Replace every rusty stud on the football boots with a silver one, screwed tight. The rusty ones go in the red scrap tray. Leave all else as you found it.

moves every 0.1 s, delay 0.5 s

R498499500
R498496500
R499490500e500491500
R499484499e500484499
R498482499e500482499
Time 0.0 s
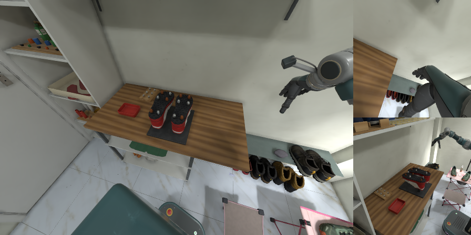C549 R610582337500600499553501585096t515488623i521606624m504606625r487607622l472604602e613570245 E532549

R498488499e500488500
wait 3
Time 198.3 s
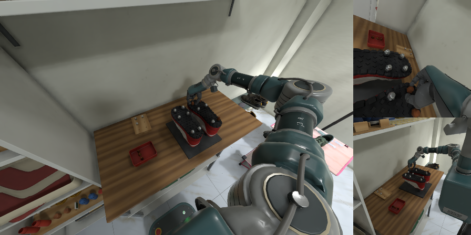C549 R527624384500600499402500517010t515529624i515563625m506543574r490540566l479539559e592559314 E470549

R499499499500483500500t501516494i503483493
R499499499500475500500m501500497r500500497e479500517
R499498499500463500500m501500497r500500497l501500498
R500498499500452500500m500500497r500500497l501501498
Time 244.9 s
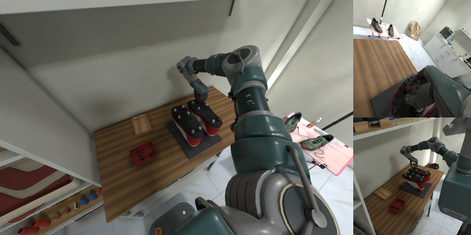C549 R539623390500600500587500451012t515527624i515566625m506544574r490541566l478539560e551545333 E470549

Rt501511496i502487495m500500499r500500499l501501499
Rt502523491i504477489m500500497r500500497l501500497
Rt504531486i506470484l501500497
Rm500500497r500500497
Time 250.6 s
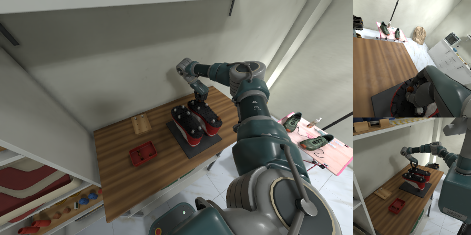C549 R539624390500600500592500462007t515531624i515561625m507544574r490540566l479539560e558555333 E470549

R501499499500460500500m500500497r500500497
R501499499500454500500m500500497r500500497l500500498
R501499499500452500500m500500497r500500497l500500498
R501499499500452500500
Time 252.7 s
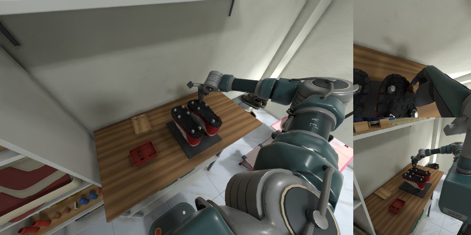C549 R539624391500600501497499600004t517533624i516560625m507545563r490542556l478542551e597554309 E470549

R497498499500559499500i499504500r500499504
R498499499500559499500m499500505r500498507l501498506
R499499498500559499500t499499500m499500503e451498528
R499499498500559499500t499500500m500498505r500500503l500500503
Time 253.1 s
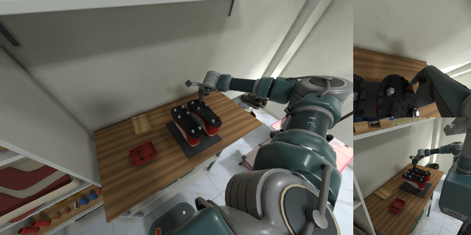C549 R539624390500600500515500599008t517531625i516562625m507545563r490542556l478542551e595553311 E470549

R498498498500559499500r500500502l500500502
R498499498500559500500m500499503r500500502
R498499498500555500500m500500502
R499499498500535500500m500501502r500500501l501500501
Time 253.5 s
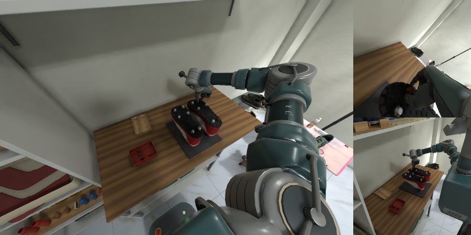C549 R539624391499600500580500559014t516526625i515567625m507544567r490541561l478540555e579551323 E470549

R499499497500514500500
R500498497
Rm499501501
hold
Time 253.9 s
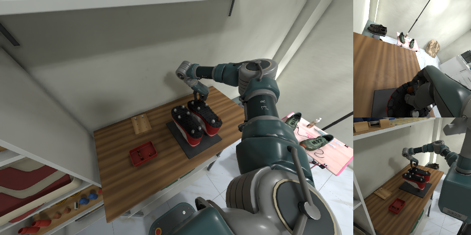C549 R539624391500600501598500482014t515526625i515567625m507542572r490540565l478539558e562553331 E470549

R499499499500502500500t500506500i500495500
R499499499500506500500
R500499498500508500500t500506500i500495500
R500499498500506500500t500505500i501495500
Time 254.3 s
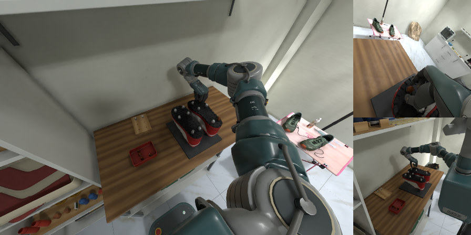C549 R539624390500600500588500452014t515526625i515567625m507543573r490541566l479539559e556556333 E470549

Rt500505500i501495500
R500499498500500500500t500503499i500497499
R500500498500497500500t501509497i501491497m500500498r500500499l500500499
R500500498500493500500t501515494i502485494m501500497r500500497l500500497
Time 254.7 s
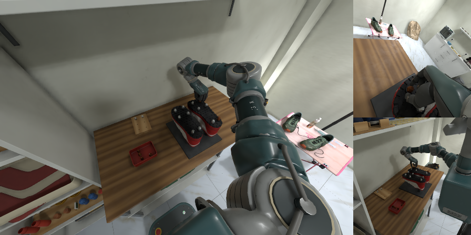C549 R539624390500600500586500449008t515530625i515564625m506543574r490541566l479539559e555556333 E470549

R500499498500487500500t502516494i503484494
R500499498500479500500t501517494i503484494m500500497r500500497l501500497
R500498498500467500500m500500497r500500497
R501498498501456500500m500500497l501501498
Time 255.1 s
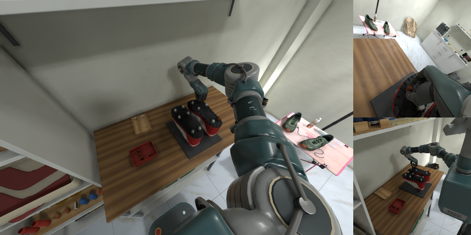C549 R539624390500600500583500445004t515533625i516562626m506543574r490541566l479539559e554556334 E470549

R501499498501449500500m500500497r500500497l500501498e535489487
R501499499500447500500
R501499499500446500500i502485495m500500497r500501497l500500498
R501499499500446500500
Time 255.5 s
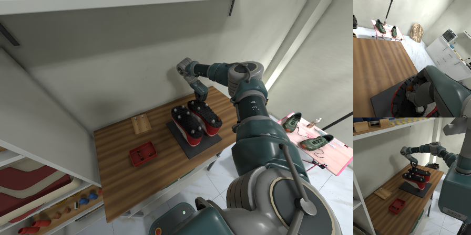C549 R539624390500600500592500460003t516534624i516560625m507544571r490540562l479539556e557555333 E470549

R501499499500446500500m500500497r500501498l500501498
R502499499500446500500
R502500499500446501500e538505470
R501500499500446501500t501517494m500501499r500501499l500501499
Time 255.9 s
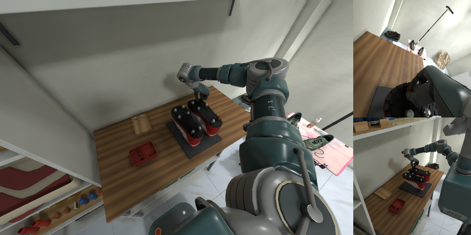C549 R539624390500600500597500525003t515534624i516560625m507544567r490540559l479540554e571550328 E470549

R501499499500457501500
R502499500501477501500
R501500500
hold
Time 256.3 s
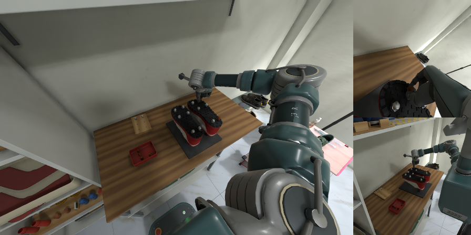C549 R539624390500600500553500585003t516534624i516560625m507544564r490541557l478541551e588551318 E470549

hold
Rt500512496i502488496
R501500499500502500500t500504499i501496499
R501500499500505500500t500499500i500501500
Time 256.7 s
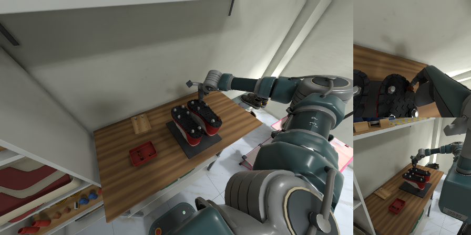C549 R539623390500600500498500600004t517534624i516560625m507545563r490542556l478542551e597553309 E470549

R500500499500510500500i500502500
R500500499499527500500t499499500i499502500
R499499499500545500500t499498500i499502500
R498499499500556499500t499495500i499505500m500500502r500499502l500499501e463490531
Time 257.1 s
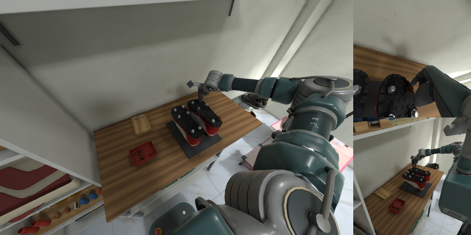C549 R539623390500600500497500600004t517534624i516560625m507545563r490542556l478542551e597553309 E470549

R497498499501559499500t499494500m500501504r500497503l501497503
R498498498500559499500m500500505r500499505l500499504
R498499498500559499500t499498500m500498507r500499504l500499503
R499498498500559499500t500501500m500499506r500500503l501499505e452503524
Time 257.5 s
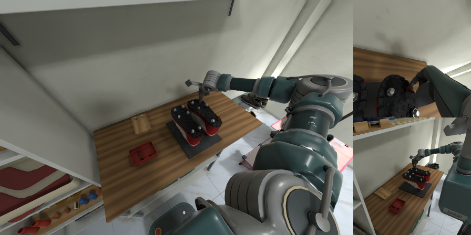C549 R539624390499600500515500599007t517532625i516562625m507545563r490542556l478542551e595553311 E470549

R498498498500559499500t500501500m499500502r500500502l501499504
R498498498500558500500m499500502r500500502l501500504
R498499498499554500500r500500502l500500502
R499499498499535500500m500500502r500500502
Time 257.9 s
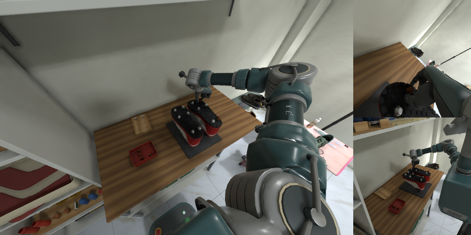C549 R539624390499600500581500559016t515526625i515567626m507545567r490540559l478540553e580551323 E470549

R499499498500515500500r500500502
R500499497m500500501
hold
hold
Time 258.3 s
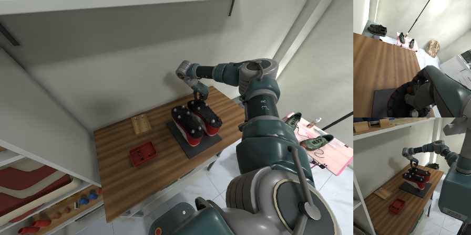C549 R539624390500600501598500482015t515526625i515567626m506544572r490540563l479539558e562553331 E470549

R499499499500503500500t500506500i501494500
R500500498500507500500
R500500498500507500500t500505500i500494500
R500500498500505500500t500505500i500494500
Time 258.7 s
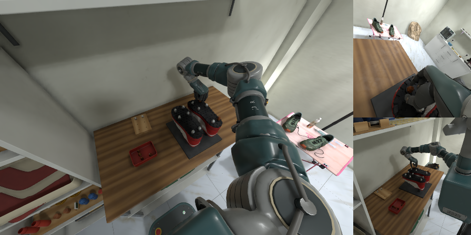C549 R539624390500600500587500452015t515526625i515567626m506543574r490540565l479539559e556555333 E470549

R500499498500502500500t500505500i500496500
R500499498500499500500t500503499i501496499
R500499498500495500500t501509497i502490496m500500499r500500499l500500499
R500500498500490500500t501515495i502484494m500500497r500500497l501500497
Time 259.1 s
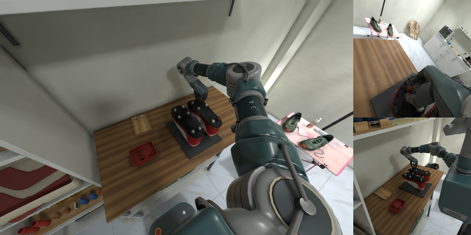C549 R539624390500600500585500448008t515530625i516563626m506543574r490540565l479539559e555556333 E470549

R500499498500482500500t501517494i502483494
R500499498500473500500t501517494i503483494m500500497r500500497l501501497
R500499498500462500500m500500497r500500497l501500497
R501499498501452500500m500500497l500500498e530487490
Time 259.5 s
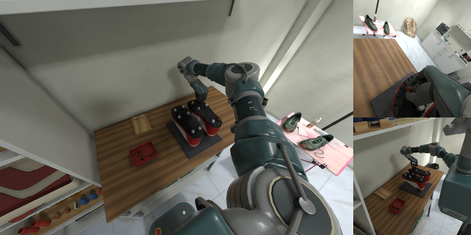C549 R539624390500600500583500445005t515533625i516561626m506543574r490540565l479539559e555556333 E470549

R501499498501447500500m500500497r500500497l500500498
R501499498500446500500
R501499499499446500500m500500497r499501498l500501498
R501499499500446500500
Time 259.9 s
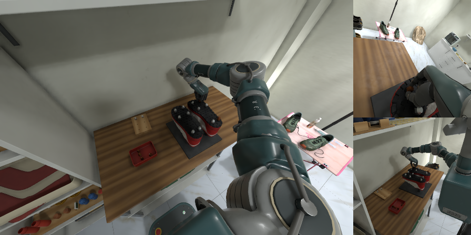C549 R539624390500600500594500466003t516534624i516560626m506544571r491540562l479539556e559554332 E470549

R501499499500446501500m500500497r500501498
R501500499500446501500l500501499
R501500499500446501500
R501500498500449501500m500501498r499501499l500501499
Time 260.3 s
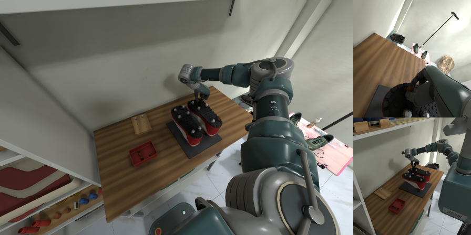C549 R539624390500600500594500535003t516533624i516559626m506544567r491540559l479539554e573550327 E470549

R501499498501467500500
R501500499501487500500
Rr500502500
hold
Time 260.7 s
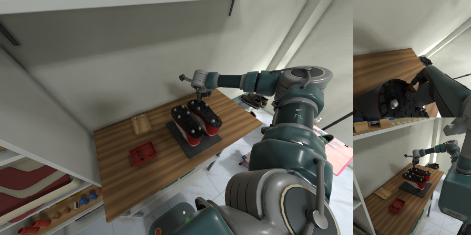C549 R539624390500600499544501590003t516534624i516559626m506544564r490541557l479541552e590552316 E470549

hold
Rt500508497i501491497r500500499
R501500498499502500500t500501500i500500501r500499500
R501500498499505500500t500499500i500501500
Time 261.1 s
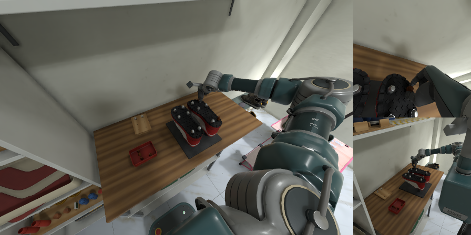C549 R539624390501600501497499600004t517534624i516560626m506545562r490542556l478542551e597554309 E470549

R500500498500510500500t500499500i500501500
R499499499500527500500t500498500i500501499e485492514
R499499499500545500500t500497500i500502500
R498498499501556500500t499495500i499506499m500499504r500499502l500500502
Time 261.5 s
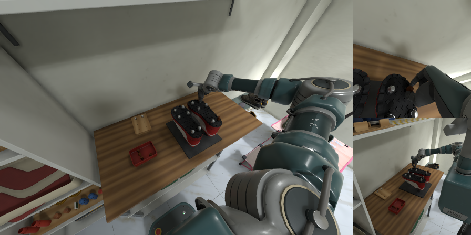C549 R539624390500600501497499600004t517533624i516560626m506545562r490543556l478542551e598554309 E470549

R497499498501558499500i499505499r500498506l500499503
R498498499500559499500t499497500m500499507l501498506
R498498499500559499500m500500504e450498529
R498498498500559499500i500499500m500500503r500500502l500500503
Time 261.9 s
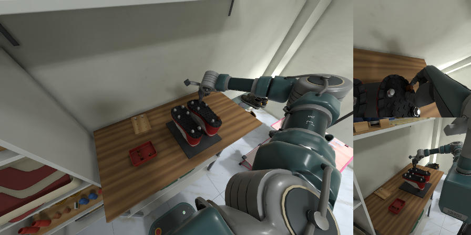C549 R539624390499600499523501597008t517531624i516563626m506545562r490542556l478542551e595553311 E470549

R498498498500558499500m500500502r500500502l500500502
R498498498500558500500m500500502r500500502
R498498499500554500500m500500502r500500502
R498499498500536500500m500500502r500500502l500500501
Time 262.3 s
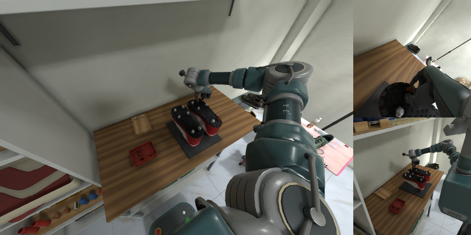C549 R539624390499600500586501551014t516527624i515568625m506543568r490540562l479540556e580551323 E470549

Rm500500502
Rm500500502
Rm500500502
hold
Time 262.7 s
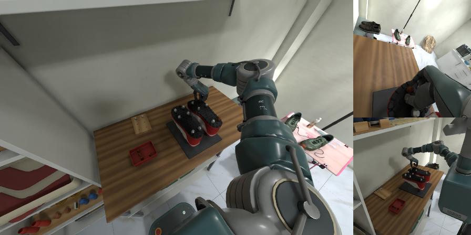C549 R539624390500600501596500473014t516526624i515567625m506543571r490540564l478540558e562553331 E470549

R499499499500501500500t500505500i500496500
R500499499500504500500
R500499499500505500500t499505500i500496500
Rt499504500i500496500
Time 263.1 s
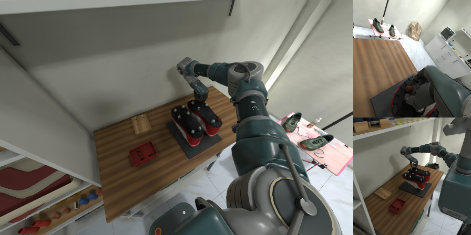C549 R539624390500600500588500452014t516526624i515567625m507543573r490540566l478540559e556555333 E470549

R500499498500501500500t499504500i500496500
Rt500505500i500496500
R500499498500497500500t501504499i501497499
R500499498500493500500t501510496i501491497m500500498r500500498l501500498
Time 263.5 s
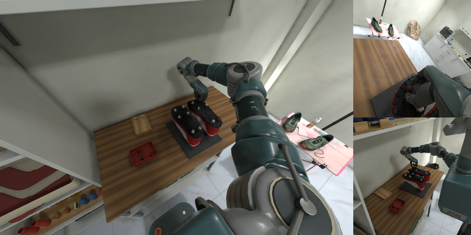C549 R539624390500600500586500449008t516531624i515564625m507543574r490540566l478540559e556555333 E470549

R500499498500486500500t501516494i502485494m500500497r500500497
R500499498500478500500m500500497r500500497l501500497
R501498498500468500500t501516495i503485495m500500497r500500497
R501498498500457500500m500500497r500500497l500500498e527489491
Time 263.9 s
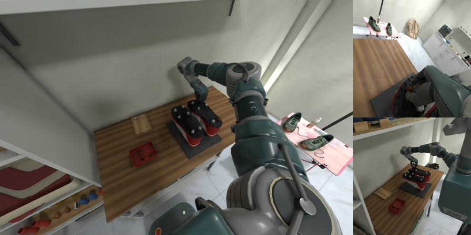C549 R539624390500600500585500448005t515533625i515561626m507543574r490540566l478540559e555556333 E470549

R501499498501450500500m500500497r500500497l500500498
R501499499501448500500m500500497r500500497l500500498
R501499499500448500500
R501499499500447500500m500500497r500501498l500501498
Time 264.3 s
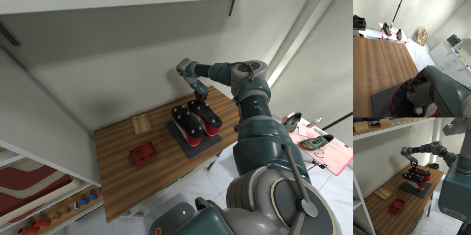C549 R539624390500600500595500470003t515534624i516560625m507543571r490540563l479540557e559554332 E470549

R501499499500447500500
R501499499500447500500t501517494m500500497r500501498l500501498
R501500499500447501500
R501500499500447501500
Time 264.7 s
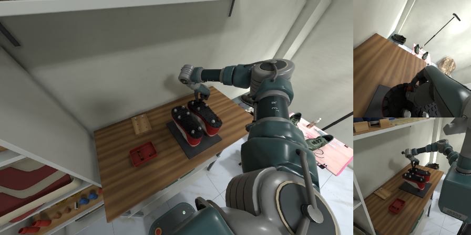C549 R539624390500600500593500537003t515533624i517559625m507544567r490540559l479540554e572551327 E470549

R502499499500458501500m500501499r499501499l500501499
R502499500501478501500
hold
Rt500516495m500501500r500502500
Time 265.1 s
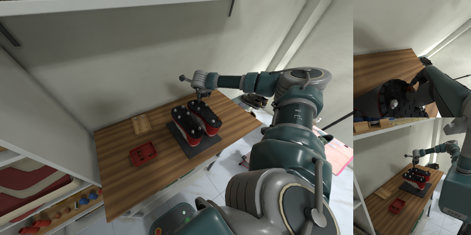C549 R539624390501600500543500590003t516534624i517560625m507544564r490541557l478541552e588552318 E470549

hold
R501500499t500512496i501489496r500501500
R501500499499502500500t500504499i500496499r500499500
R501500499499503500500t500499500i500501500m500499500
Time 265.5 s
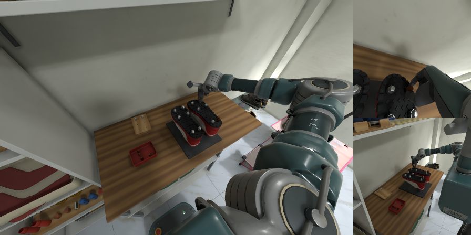C549 R539624390500600500498500600003t517534624i517560625m507544563r490542556l478542551e597555309 E470549

R501500499500505500500t500499500i500501500
R500500499500510500500t500499500i500502500
R499499498500527500500t500498500i500502500e485493514
R499499499500545499500t500495500i500505500m500500502r500499501l500499501
R498498499501556499500t499495500i499504500m500499506r500499504
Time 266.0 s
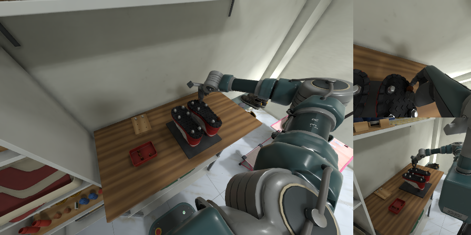C549 R539624390500600500498500600005t517533624i516561625m507545563r490543556l478542551e598555309 E470549

R498499499501558499500i499503500l501498505e455491533
R498498498500559499500t499499500m499500506r500499507l501499504
R499497498500559499500m500500502l501499506
R498498498500559500500t499500500m500500502r500500504
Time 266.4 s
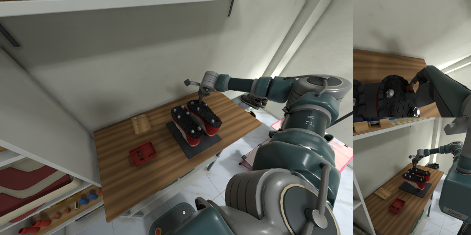C549 R539624390499600500524501597008t517531625i517563625m507544563r490542556l478542551e595554311 E470549

R498499498500558500500m500500502r500500502l500499503
R498499498500558500500
R498499498499555500500m500500502r500500501l500500501
R498499498499536500500m500500502
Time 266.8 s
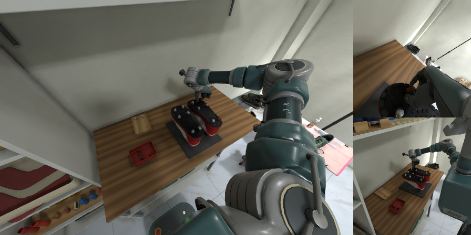C549 R539623390500600500586500550014t516526625i516567625m506543570r490540563l479540555e579549323 E470549

Rm500500502
hold
hold
hold
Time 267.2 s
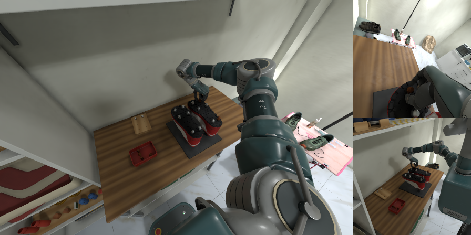C549 R539623390500600501596500472014t515526625i516567625m506543572r490540566l478539559e562552331 E470549

R500500498500502499500t500506500i500495500
R500500498500504499500
R500500498500504500500t500506500i500495500
Rt500505500i500495500
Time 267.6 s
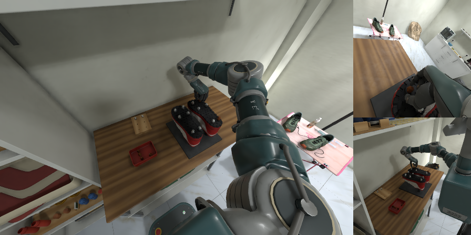C549 R539623390500600500588500452014t515526625i516567625m506543574r490540566l479539560e556555333 E470549

Rt500500499i500495500
R500499498501498500500t500502499i500498499
R500499498501495500500t501509498i501494498m500500499r500500499l500500499
R500499498500490500500t501516496i502488496m500500497r500500497l501500497
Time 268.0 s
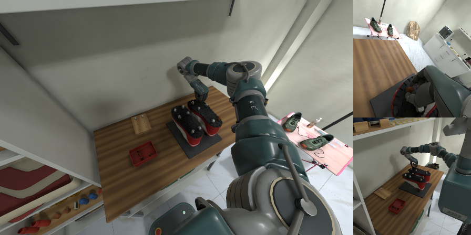C549 R539623390501600500586499449007t515531625i516563626m506543574r490540566l479539560e555555333 E470549

R500498498500483500500t502519494i503484494
R501499498500474500500t501517494m500500497r500500497l501501497
R501499498500466500500t501517494i503484494m500500497r500500497
R501498498500462500500m500500497r500500497l500500498
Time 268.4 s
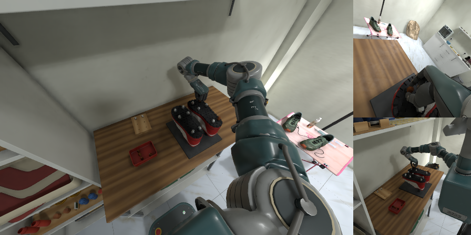C549 R539624390500600500586500449006t515531624i515560626m506543574r490540566l479539560e556555333 E470549

R501499498500460500500m500500497r500500497l500500498e527490489
R501499499500459500500
R501499499500458500500m500500497r500501497l500501498
R501499499500461500500
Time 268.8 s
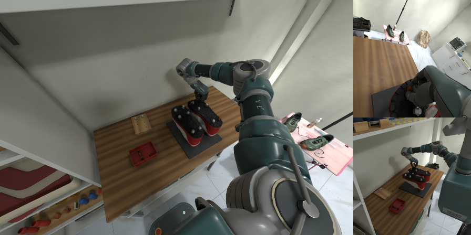C549 R539624390500600500597500476003t515533624i516559625m507543571r490540562l479540556e560553332 E470549

R501499498501474500500m500500497l500501498
Rm500501498r499501498
hold
hold
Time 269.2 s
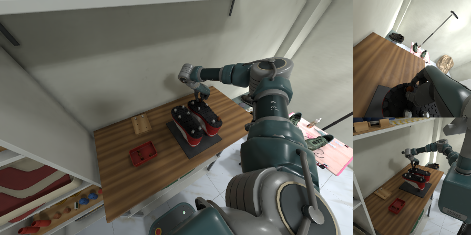C549 R539624390500600500595500531003t515533624i517559625m507544567r490540559l479540554e571550328 E470549

R501499499500502500500t500509498i500492498
R501499499500503500500t501500500i500499500r500500501
R501499499500505500500t500499500i500501500
R500499498500509500500t500499500i500502500
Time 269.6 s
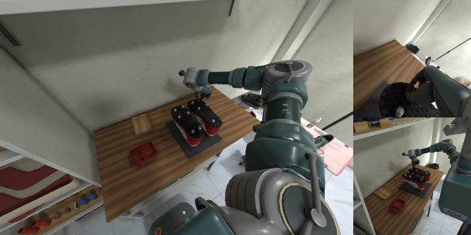C549 R539624390500600500581500559004t516533624i517559625m507544564r490542557l478541551e579550323 E470549

R499499498500522500500t500499500i500503500
R498499499500536500500t500499499i500503500
R498499500500545500500t499495499i499505500m500498503r500499502l500500502
R498499499500547500500m500499507r500499504l500499503
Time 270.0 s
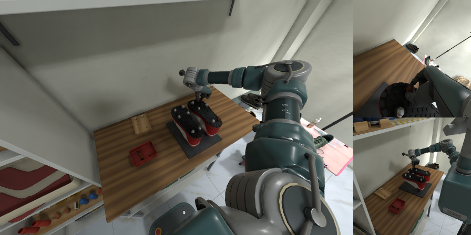C549 R539624390500600500582500557006t516531625i517560626m507544564r490542557l478541551e579550323 E470549

R499499498500547500500i499503500m500499507l501497504
R499499498500543500500t499500500l501499505e466508512
R499499498500528500500t500501500m499501503r500500502l500500504
Rt500501500m500500502r500500502
